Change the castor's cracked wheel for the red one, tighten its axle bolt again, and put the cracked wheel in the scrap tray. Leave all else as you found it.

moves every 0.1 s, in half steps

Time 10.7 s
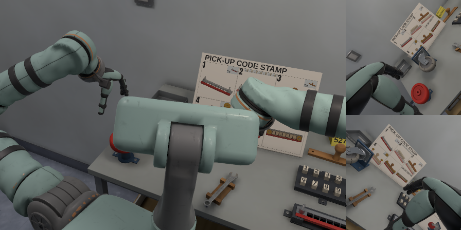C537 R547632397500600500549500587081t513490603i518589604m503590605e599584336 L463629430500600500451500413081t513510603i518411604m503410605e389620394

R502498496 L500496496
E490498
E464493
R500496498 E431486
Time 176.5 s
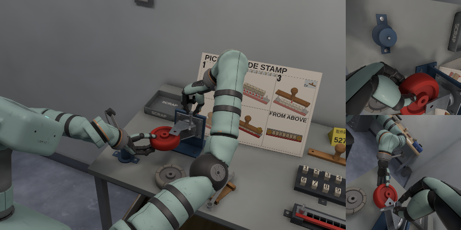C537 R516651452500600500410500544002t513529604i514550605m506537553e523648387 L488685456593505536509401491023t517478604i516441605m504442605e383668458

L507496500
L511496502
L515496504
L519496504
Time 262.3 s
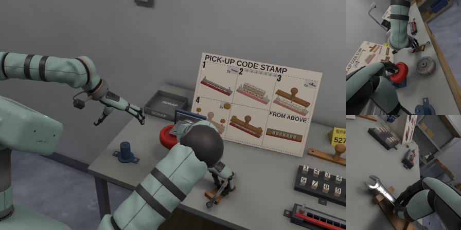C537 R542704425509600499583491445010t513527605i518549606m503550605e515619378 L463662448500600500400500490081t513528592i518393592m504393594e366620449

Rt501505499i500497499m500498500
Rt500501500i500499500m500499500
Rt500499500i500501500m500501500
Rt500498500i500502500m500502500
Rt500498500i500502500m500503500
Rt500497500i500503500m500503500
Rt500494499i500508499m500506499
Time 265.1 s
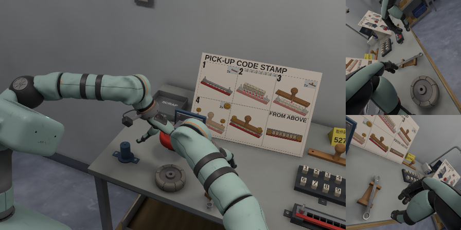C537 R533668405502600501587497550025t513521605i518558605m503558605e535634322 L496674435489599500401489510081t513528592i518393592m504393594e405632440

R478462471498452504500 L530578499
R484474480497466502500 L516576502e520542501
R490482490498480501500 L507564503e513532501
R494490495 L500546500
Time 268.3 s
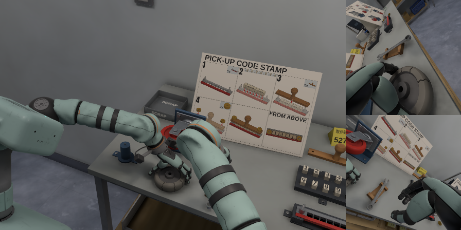C537 R529662400500600501570500572025t513521605i518558605m503558605e535639314 L502705435490599501401489511081t513522597i518401599m504403602e411648441

L497498499t500497502m500506503
Lt500496502m500505503
Lt500497502m499500500
Lt500496502i500505503m500502500
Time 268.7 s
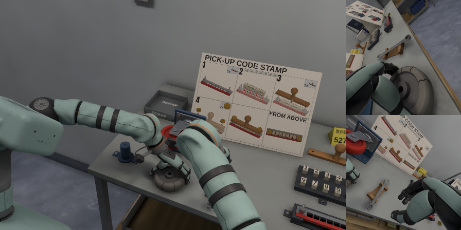C537 R529662400500600500570500572025t513521605i518558605m503558605e535639314 L502705435490599501401489511081t513519599i518401599m503406603e411648441

Lt500490504i500510504m500505500
Lt500484504i500513504m500508501
Lt500484504i500510503
Lt500483505i499508503m500509502
Li499508503
L496492498
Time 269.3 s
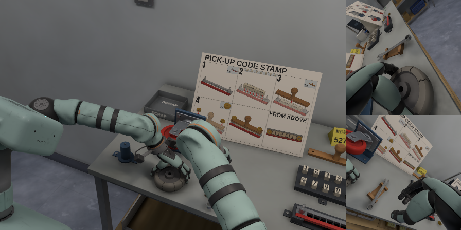C537 R529662400500600501570500572025t513521605i518558605m503558605e535639314 L502705435490599501401489511081t512516600i518406601m503408604e411648441

L497484499m501509502
L497474499
L496472498
L496476498
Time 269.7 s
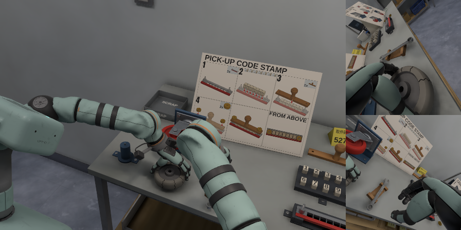C537 R529662400500600500570500572025t513521605i518558605m503558605e535639314 L502701435489599501401489511081t513516601i518406601m503407604e410646441

hold
hold
hold
hold
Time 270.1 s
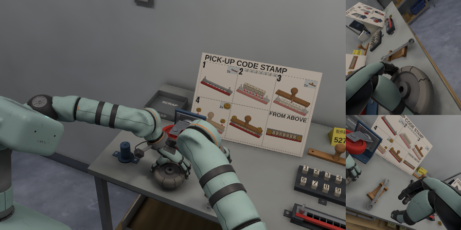C537 R529662400500600500570500572025t513521605i518558605m503558605e535639314 L502700436489599501401489511081t513516601i518406601m503407604e410645441

L497480492t499485503m501510501
L494460487
L490442485e497468492
L488430489e490462492
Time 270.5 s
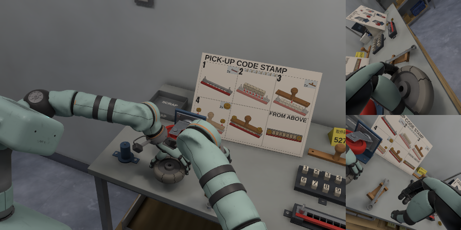C537 R529662400500600501570500572025t513521605i518558605m503558605e535639314 L501691433490599501401490511081t513514601i518405600m504407604e409641440

L481416496t499488503i499511504m501511502e489462495
L472410505e478458500
L455416516500494500500
L440434529500488500500
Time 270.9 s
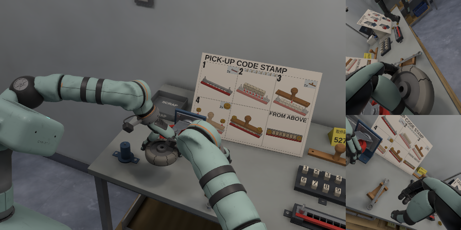C537 R529662400500600501570500572025t513521605i518558605m503558605e535639314 L493674435490599501401490507081t513516600i518406601m504407604e403630440

L429452541500482500500
L420472549501476502500
L418482553501474502500
L417484552501474502500e422476517
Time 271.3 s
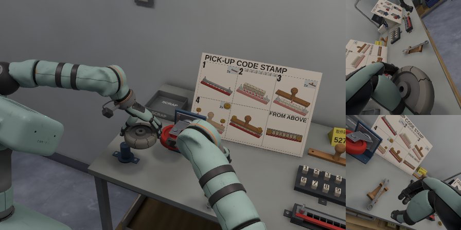C537 R529662400500600501570500572025t513521605i518558605m503558605e535639314 L477669446490600500401490490081t513516600i518406601m504407604e386623446

L415486553501476502500e426478512
L417486552501476502500e427486511
L421486551501476502500e432490507
L426486548501478502500e439492503
